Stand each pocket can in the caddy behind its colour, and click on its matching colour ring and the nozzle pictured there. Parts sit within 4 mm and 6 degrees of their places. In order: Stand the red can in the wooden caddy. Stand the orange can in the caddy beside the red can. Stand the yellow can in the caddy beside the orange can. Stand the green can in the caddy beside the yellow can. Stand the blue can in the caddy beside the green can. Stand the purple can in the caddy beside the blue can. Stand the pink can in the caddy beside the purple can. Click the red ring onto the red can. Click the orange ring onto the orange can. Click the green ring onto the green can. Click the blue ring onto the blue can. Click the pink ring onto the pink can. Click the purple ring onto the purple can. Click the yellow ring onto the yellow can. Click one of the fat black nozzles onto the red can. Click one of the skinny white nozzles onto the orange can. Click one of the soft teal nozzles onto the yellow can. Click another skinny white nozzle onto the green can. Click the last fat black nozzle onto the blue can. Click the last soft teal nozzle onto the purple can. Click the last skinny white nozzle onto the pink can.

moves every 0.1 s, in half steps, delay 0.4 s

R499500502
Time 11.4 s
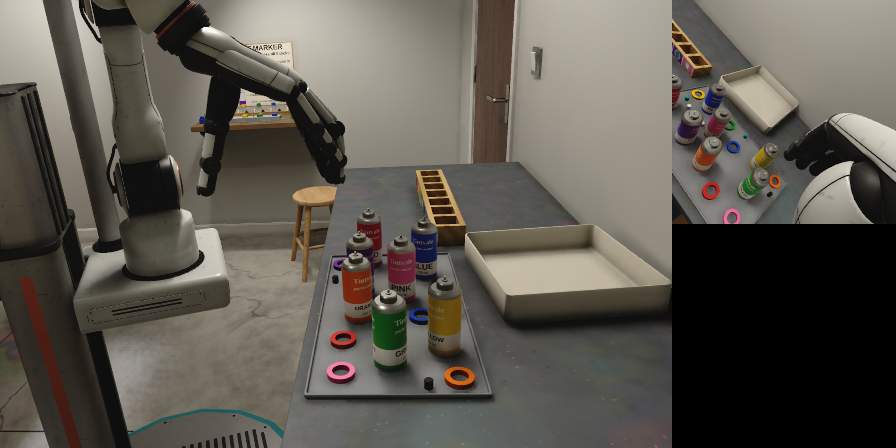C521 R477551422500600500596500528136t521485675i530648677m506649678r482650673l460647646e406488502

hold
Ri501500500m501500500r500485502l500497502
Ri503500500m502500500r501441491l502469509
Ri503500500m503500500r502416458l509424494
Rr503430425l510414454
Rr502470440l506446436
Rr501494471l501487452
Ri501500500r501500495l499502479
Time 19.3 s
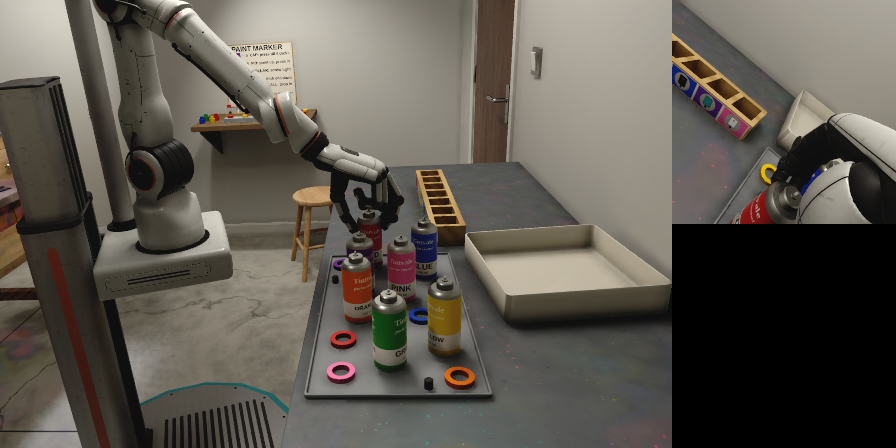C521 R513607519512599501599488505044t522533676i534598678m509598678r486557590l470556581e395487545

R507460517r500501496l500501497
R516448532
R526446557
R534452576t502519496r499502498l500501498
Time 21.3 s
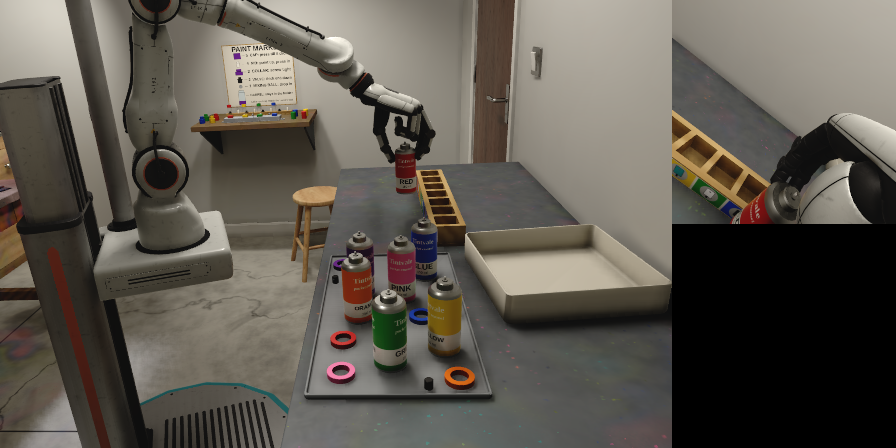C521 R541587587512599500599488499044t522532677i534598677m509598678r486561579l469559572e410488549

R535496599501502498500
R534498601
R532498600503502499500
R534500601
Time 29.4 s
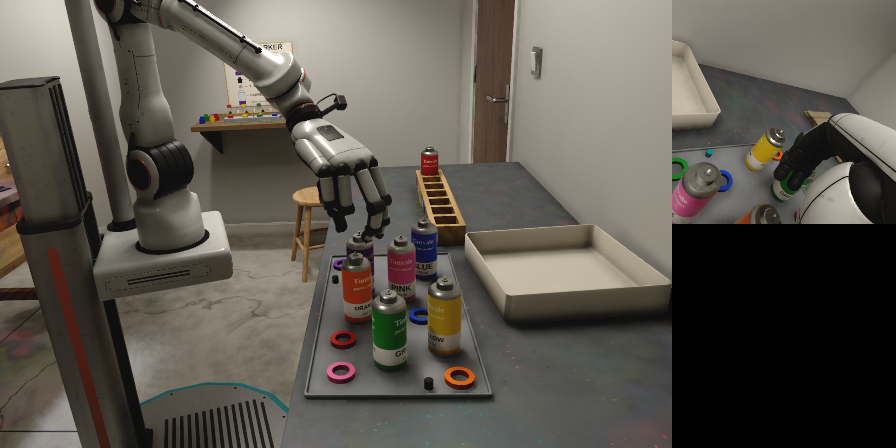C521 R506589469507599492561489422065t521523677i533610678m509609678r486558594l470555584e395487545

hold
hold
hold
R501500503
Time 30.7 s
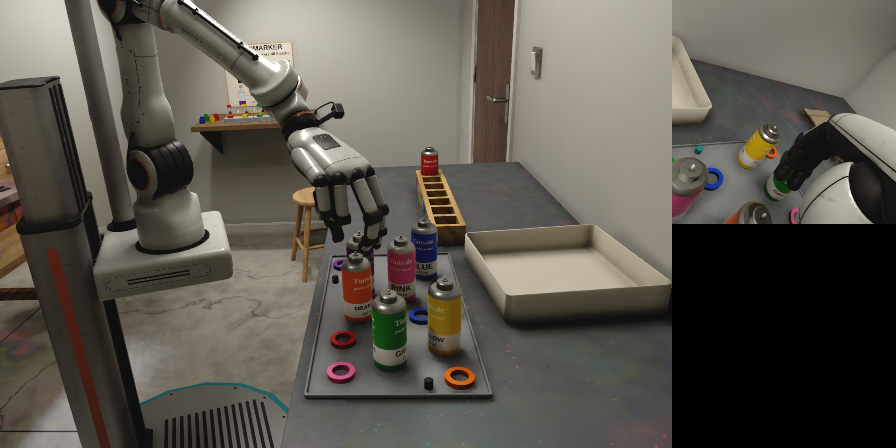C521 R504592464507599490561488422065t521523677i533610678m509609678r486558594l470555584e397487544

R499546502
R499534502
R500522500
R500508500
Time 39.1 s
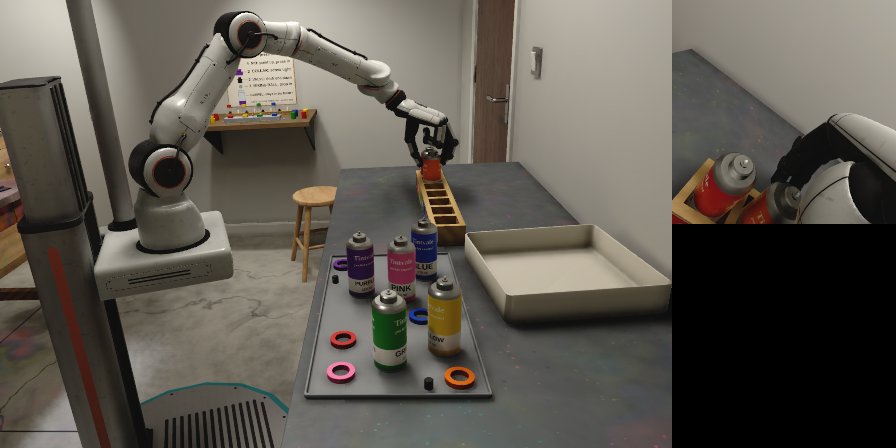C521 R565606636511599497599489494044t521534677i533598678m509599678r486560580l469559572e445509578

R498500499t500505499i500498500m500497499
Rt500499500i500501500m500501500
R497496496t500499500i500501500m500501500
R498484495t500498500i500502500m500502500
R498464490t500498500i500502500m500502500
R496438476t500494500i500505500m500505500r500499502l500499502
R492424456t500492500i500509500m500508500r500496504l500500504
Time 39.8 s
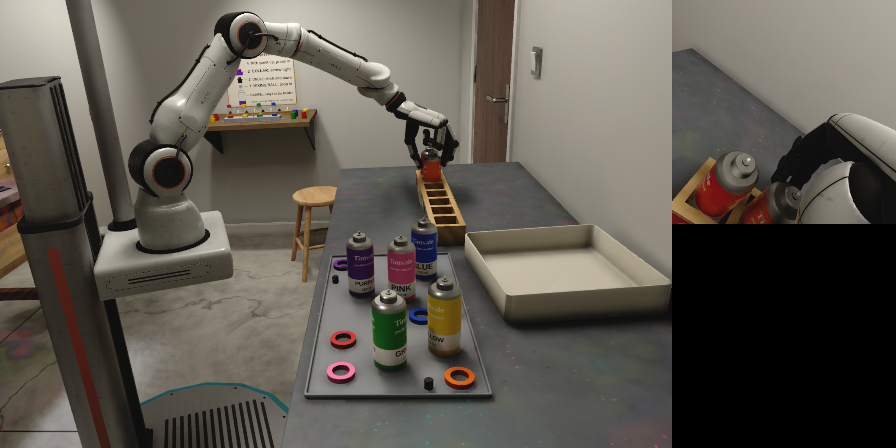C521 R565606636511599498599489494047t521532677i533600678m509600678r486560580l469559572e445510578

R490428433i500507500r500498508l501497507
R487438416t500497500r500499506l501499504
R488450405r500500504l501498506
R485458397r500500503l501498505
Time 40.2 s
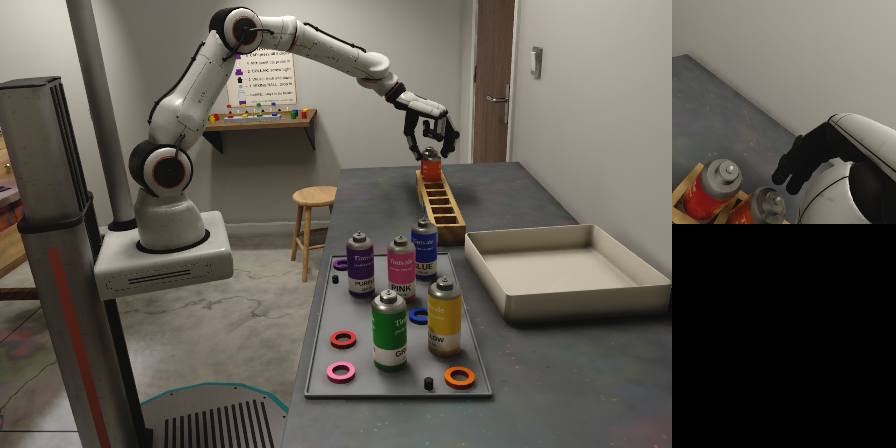C521 R565599634511599498599489494052t521529677i533603678m509603678r486560580l469559573e443507576

R484472395499502502500r500500503
R486478396499504502500r500500503l500500502
R485482393r500500503l500500501
R485486393500504500500r500500503
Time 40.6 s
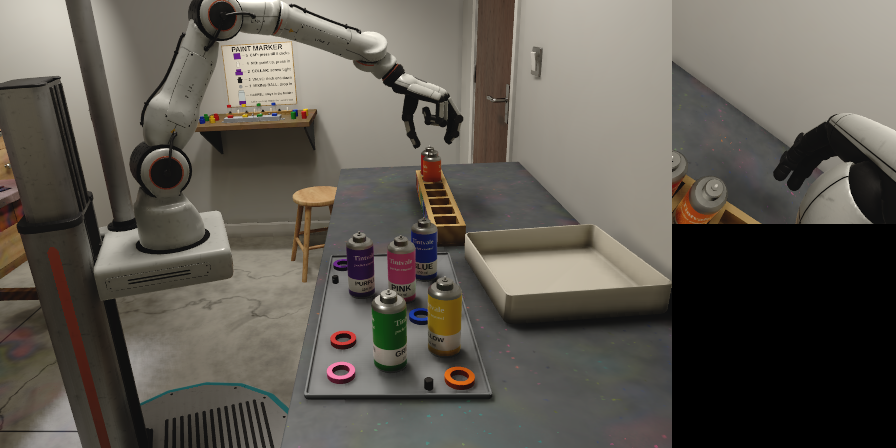C521 R562585615512599498599488494065t521523677i533610678m509610678r486557588l469557581e435499566

R485490393l501500501
R486492391499504502500
R484494390499504502500
R483496392498504499500
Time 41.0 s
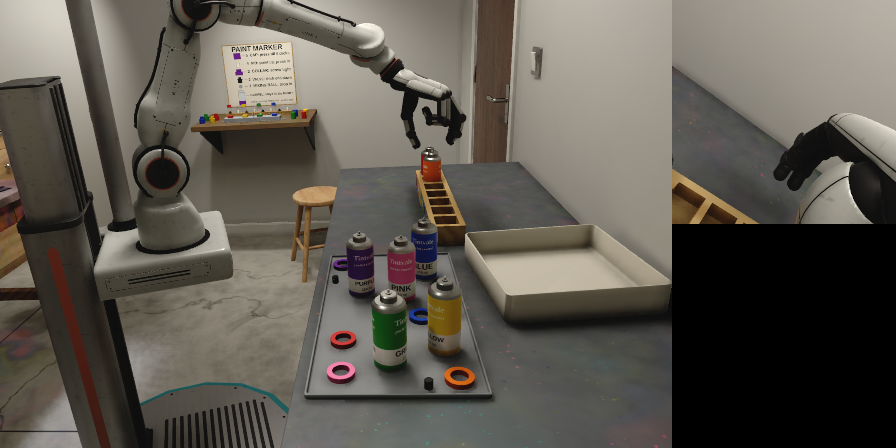C521 R559580592511599498599489493065t521523677i533610678m509610678r486557592l469555584e426493556

R483498392498504499500
R484500390500504500500
R486502391500504500500
R484504390498506499500
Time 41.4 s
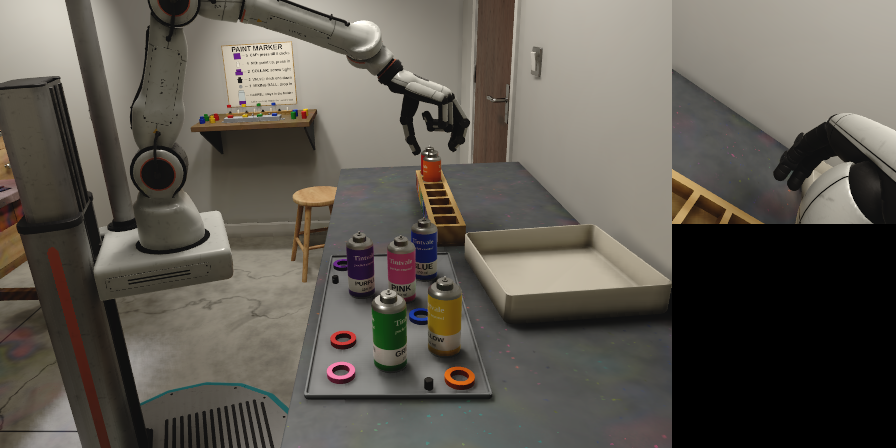C521 R556579569511599498599489490065t521523677i533610678m509610678r486557594l470556585e419490549

R484504395
R485504393499504502500
R485504393499504502500
R484506390498504499500
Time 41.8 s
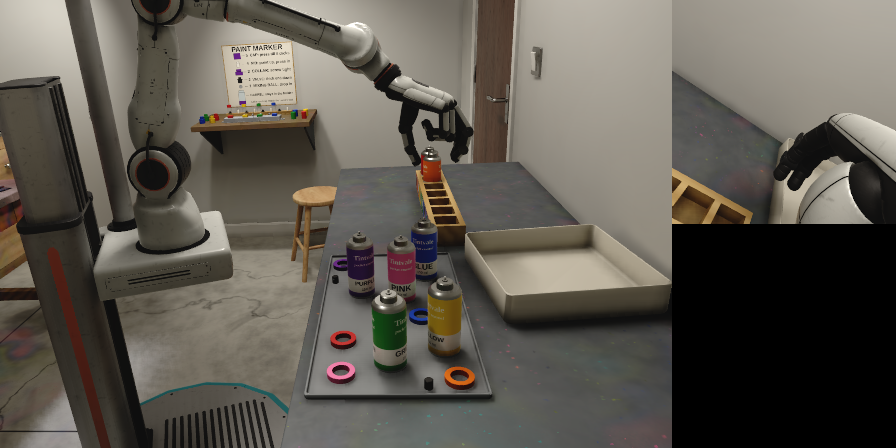C521 R553580545512599499598488487065t521523677i533610678m509610678r486557594l470556585e414489544

R484506395498504499500
R483508392498504499500
R486508396498504499500
R485506393
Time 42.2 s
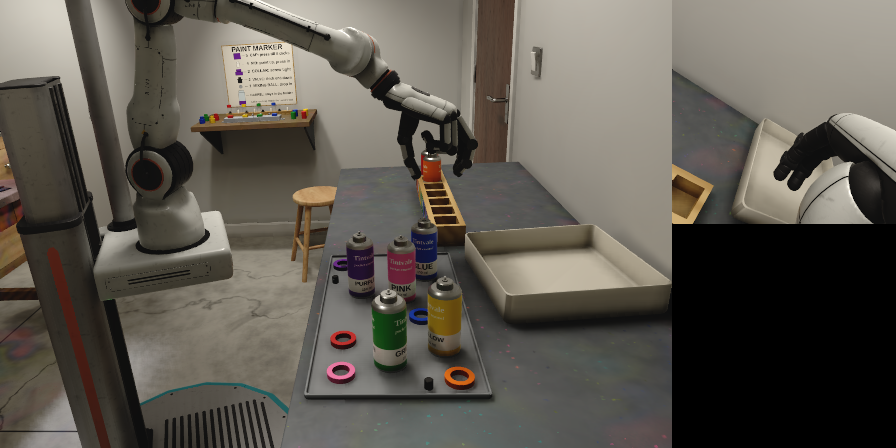C521 R550581522511599498598489484065t521523677i533610678m509610678r486557594l470556585e412489542

R485506393500504500500
R485508393
R484508395498504499500
R485508393
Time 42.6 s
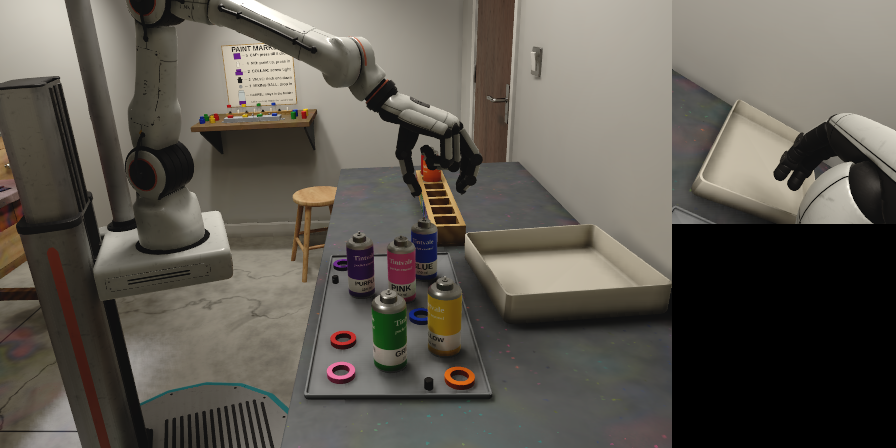C521 R547583499512599498598488482065t521523677i533610678m509610678r486557594l470556585e414489538

R484508395
R484510395498502499500
R484512395
R484512395
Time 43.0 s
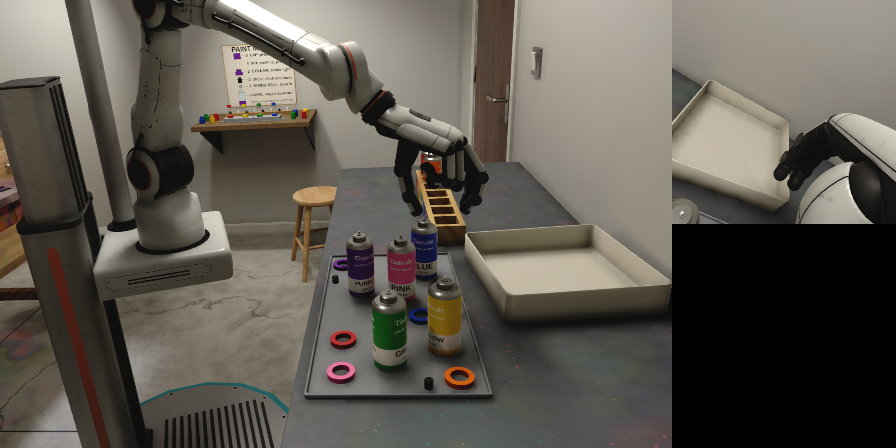C521 R544584478512599498597488480065t521523677i533610678m509610678r486557594l470556585e419491531

R487514403
R489514417
R492514443
R492512465
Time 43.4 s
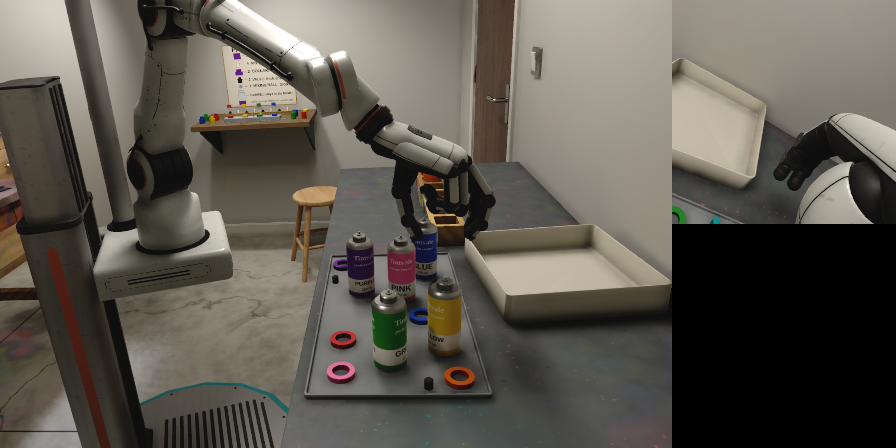C521 R540587452512599498597488479065t521523677i533610678m509610678r486557594l470556585e424495522

R495508487
hold
hold
hold
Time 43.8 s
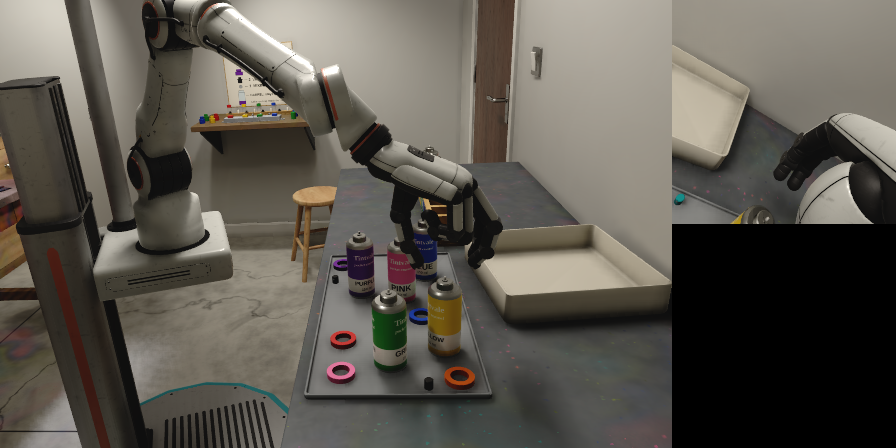C521 R538591436512599498597488479065t521523677i533610678m509610678r486557594l470556585e429500511

hold
hold
R497498505
R498498508
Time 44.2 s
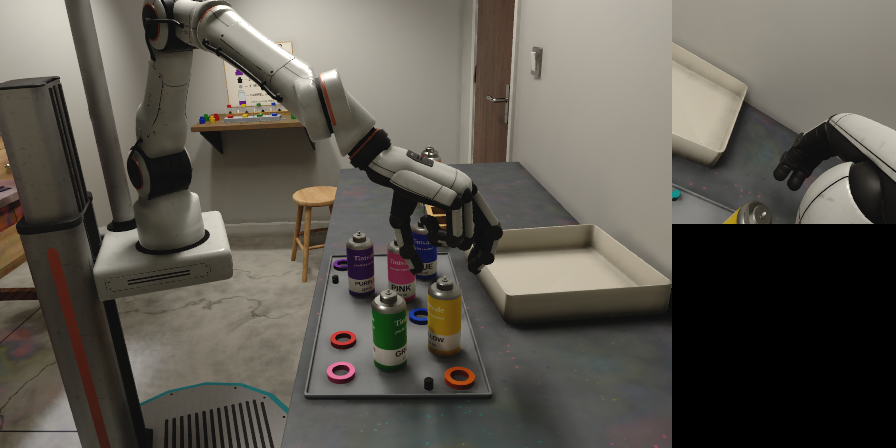C521 R538592435512599497597487479065t521523677i533610678m509610678r486557594l470556585e429500510

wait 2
R497500501
R496516503
R495534506
R497552505
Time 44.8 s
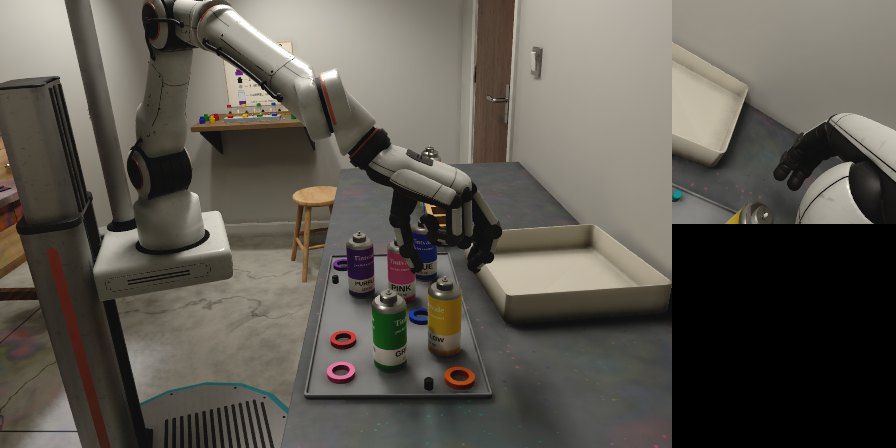C521 R538592436512599497597487479065t521523677i533610678m509610678r486557594l470556585e429500511

R498558504
R499552502
R497534501500502500500
R497516501
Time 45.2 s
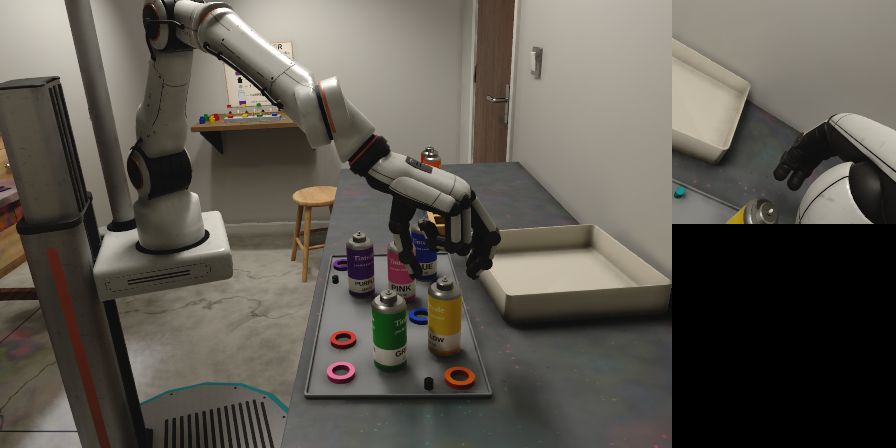C521 R538596436512599497597488479065t521523677i533610678m509610678r486557594l470556585e430500510

hold
hold
hold
Rt500505500i500495500m500495500
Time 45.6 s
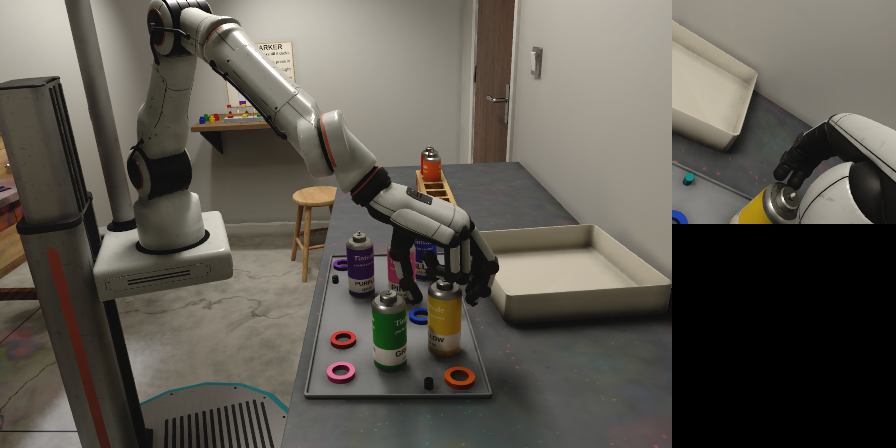C521 R538606436512599498597488479065t521523677i533610678m509610678r486557594l470556585e432503508

hold
Rt500505500i500495500m500495500
Rt500505500i500495500m500495500
Ri500495500m500495500
Rt500504500i500495500m500495500
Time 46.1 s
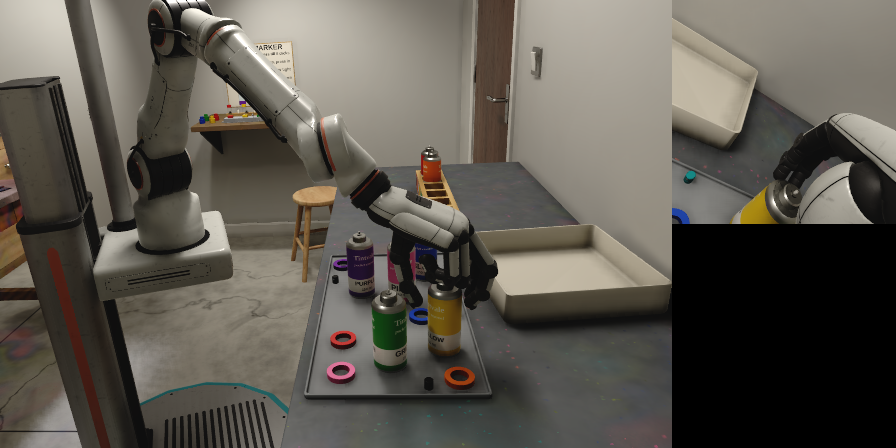C521 R538607436512599497597488478060t521525677i533607678m509607678r486557594l470556585e432503508

Rt500505500i500495500m500495500
Rt500500499i500495500m500499500
Rt500506499i500498500m500497499r500500499l500500499
Rt501514497i499496498m500494497r500500496l500500496
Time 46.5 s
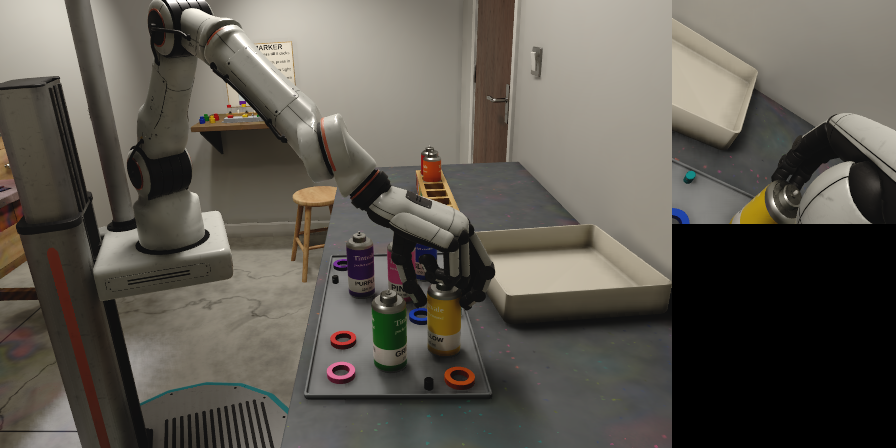C521 R538607436512599497597488478050t521531677i533601678m509602678r486557594l470556585e432503508

Rt502521496i499493498m500492497l501500496
Rt502519496m500492497r500500496l501501496
Ri499491498m500491497r500500496l501501496
Rt501518496r500500496
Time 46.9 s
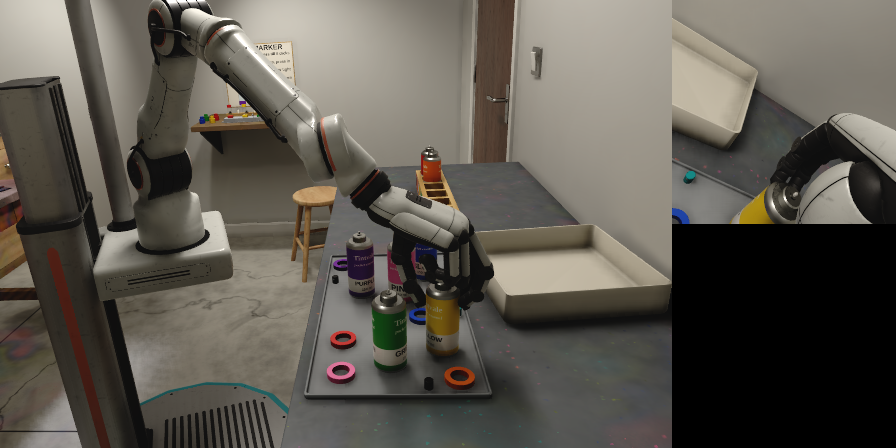C521 R538607436512599497597488478046t521531677i534598678m509599678r486557593l470556584e432503508

R499490502r499501496l500501497
R498478504r499501496l500501497
R499456506
R499434511r500501496l500501497
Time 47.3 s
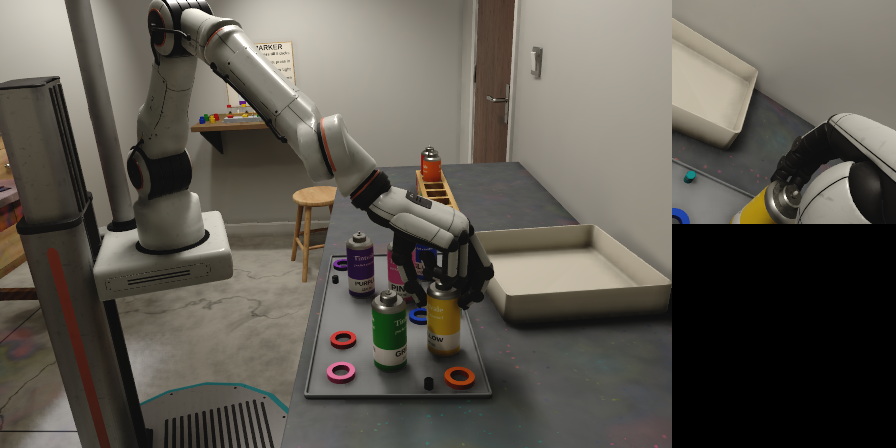C521 R538607436512599497597488478044t522534676i534598678m509599678r486557588l470556579e432503508

R502414523
R502406541
R505406563m500491498r500502498l500501498
R509416578500498500500
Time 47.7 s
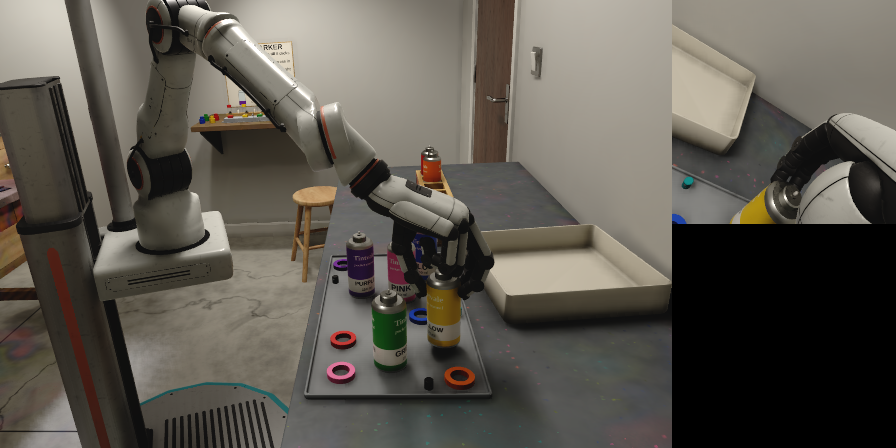C521 R538603437512599497597488478043t521534676i534598678m509599677r486558583l470558575e431502509

R510432589
R511448596501496503500
R511458605
R514468609502496501500
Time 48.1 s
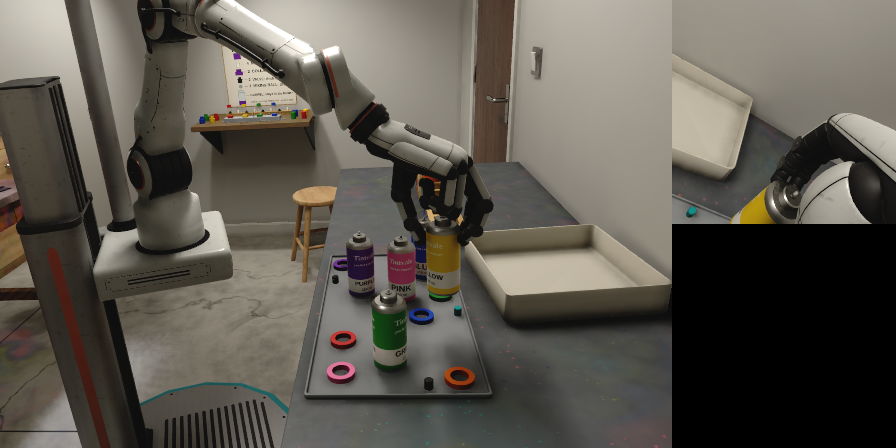C521 R539582447513599497597487478043t521534676i534598678m509599678r486560580l469559572e425496518

R513478611
R513484611500496500500
R514488613500494500500
R514494609
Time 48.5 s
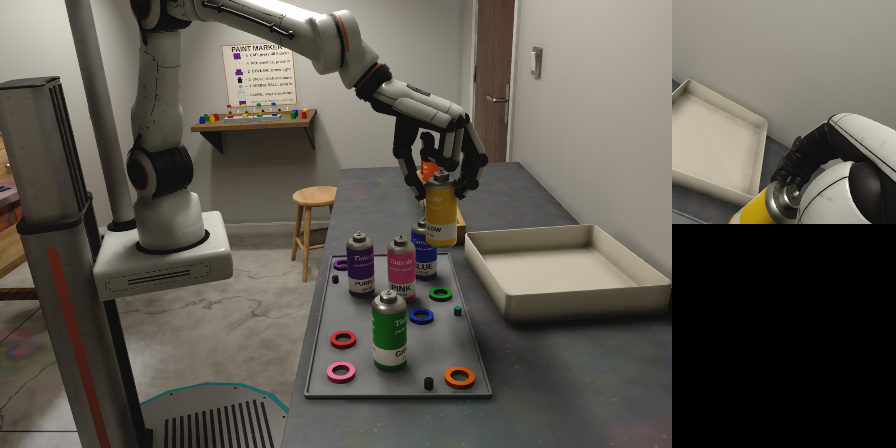C521 R542573465512599497597488480043t521534676i534598678m509599678r486560579l469559572e419491529

R513498611503496499500
R513500611503496499500
R513504611502494501500
R514508613502494501500
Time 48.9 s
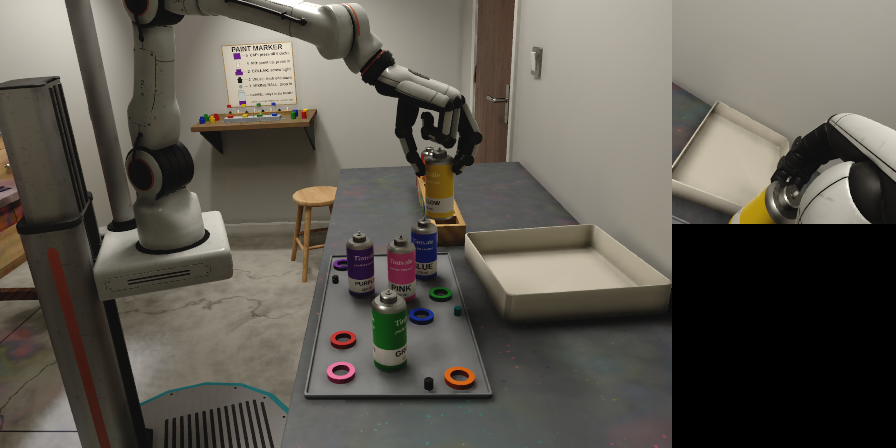C521 R545569492512599497598488483043t521534676i534598678m509599678r486560579l469559572e413489536

R515508612
R514508609503496499500
R513512611503496499500
R512514608500496500500
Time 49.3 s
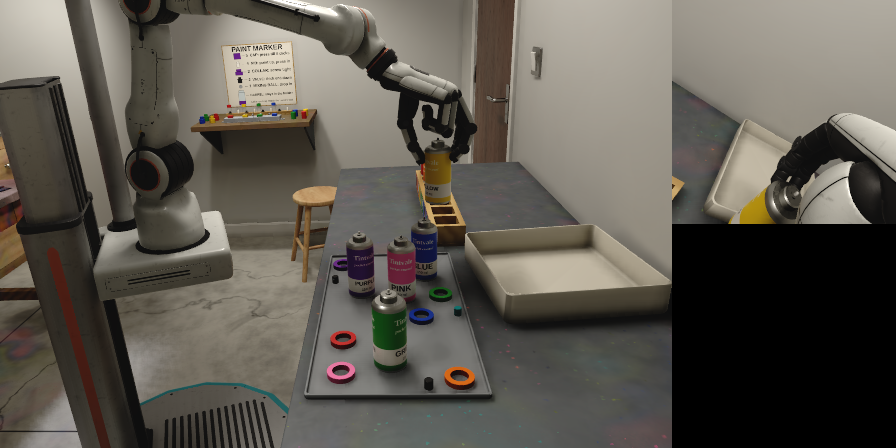C521 R548570513512599497598488485043t521534676i534598678m509599678r486560579l469559572e410488541

R513514611500496500500
R513514611503496499500
R512514608503496499500
R513514611503496499500
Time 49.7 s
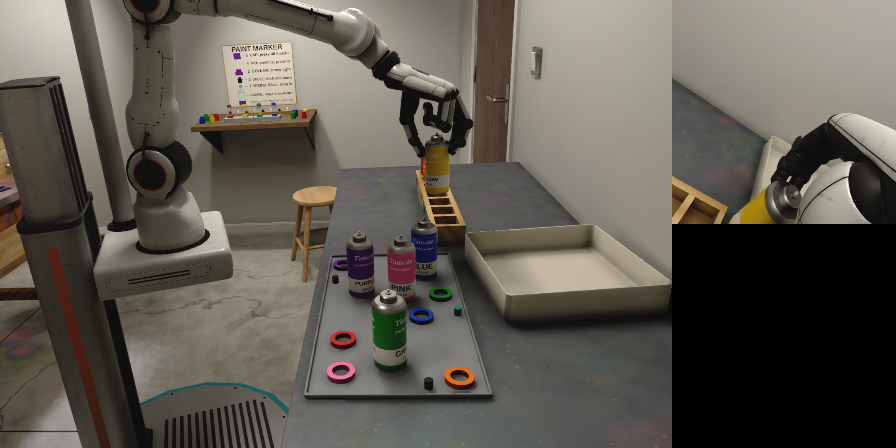C521 R552573540512599498599488488043t521534676i534598678m509599678r486560579l469559572e410488543

R512514608503496499500
R514516609503496499500
R513516606
R512518608501496498500
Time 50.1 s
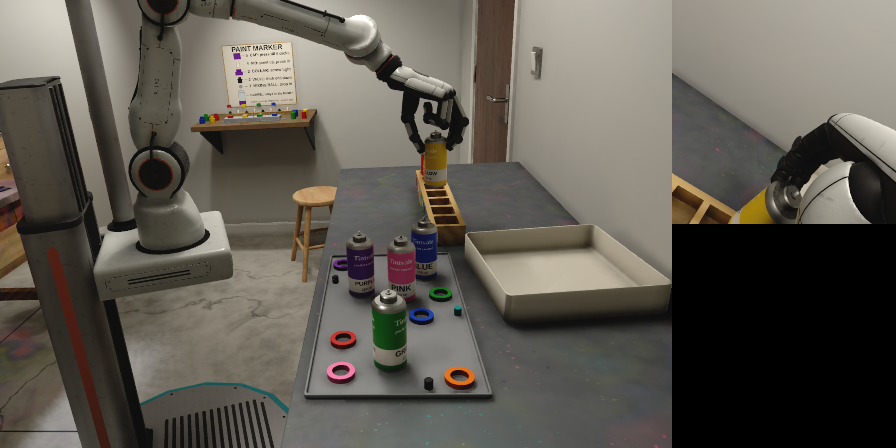C521 R556576564512599498599488491043t521534676i534598678m509599678r486560579l469559572e415489546

R512520608
R513522606
R512524599
R511528592
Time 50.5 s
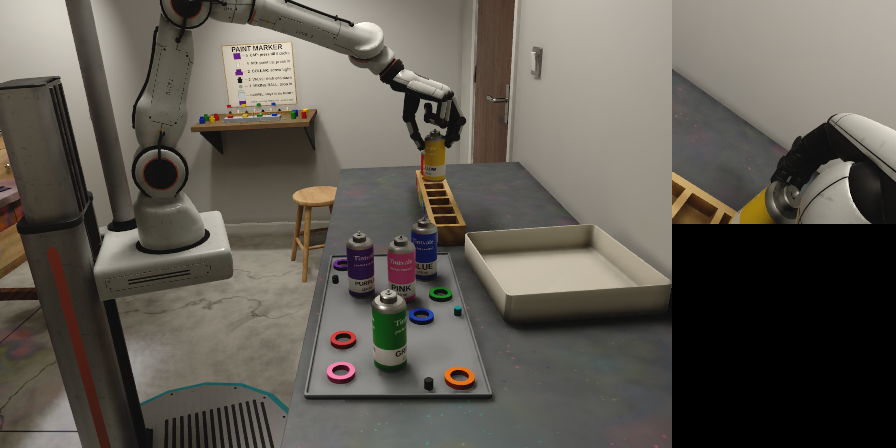C521 R559581588512599499599488493043t521534676i534598678m509599678r486560579l469559572e423492552

R508528571t503518496r499501500
R504526542
R501516516
R499506502
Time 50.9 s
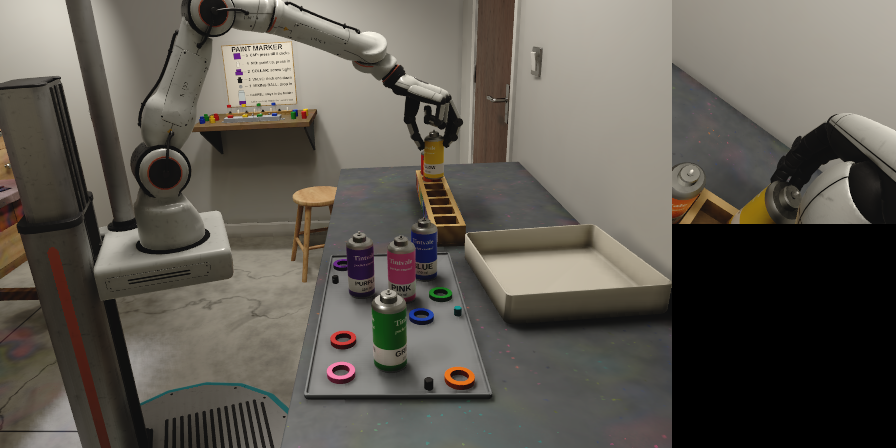C521 R562586611512599498599488494043t521534676i534598678m509599678r486560579l469559572e432496561

hold
hold
R499498497502500501500
hold
